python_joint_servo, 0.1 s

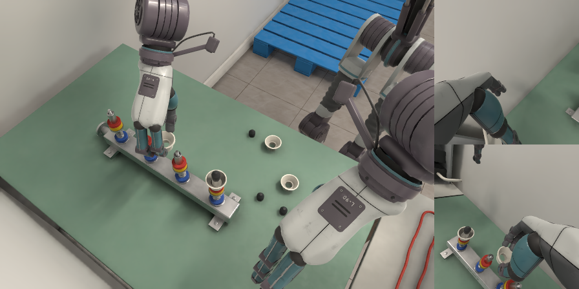R joints 116 45 -112 105 67 -42 42, 742 -114 225, 0 0 -100, 87 50 0, 40, tips 22 26 153, 34 87 155, 9 86 154. L joints 66 43 -34 112 43 -95 39, 729 242 323, 0 0 -100, -100 0 0, 119, tips 21 13 152, 30 -130 154, 6 -130 154. Torso joints 522. Base. Camera 900 271 794, -35 -43 -83, -77 64 -2
right.servo_j([2.018, 0.792, -1.958, 1.832, 1.165, -0.739, 0.733])
right.gripper.move(0.040)
right.move_thumb(0.022, 0.026, 0.153)
right.move_index(0.034, 0.087, 0.155)
right.move_middle(0.009, 0.086, 0.154)
left.servo_j([1.156, 0.753, -0.589, 1.951, 0.744, -1.658, 0.685])
left.gripper.move(0.119)
left.move_thumb(0.021, 0.013, 0.152)
left.move_index(0.030, -0.130, 0.154)
left.move_middle(0.006, -0.130, 0.154)
torso.move(0.522)
base.move(0.000, 0.000, 0.000)

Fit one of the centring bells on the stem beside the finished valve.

right.servo_j([2.005, 0.778, -1.950, 1.856, 1.123, -0.757, 0.785])
right.gripper.move(0.025)
right.move_thumb(0.022, 0.038, 0.151)
right.move_index(0.033, 0.081, 0.153)
right.move_middle(0.009, 0.081, 0.152)
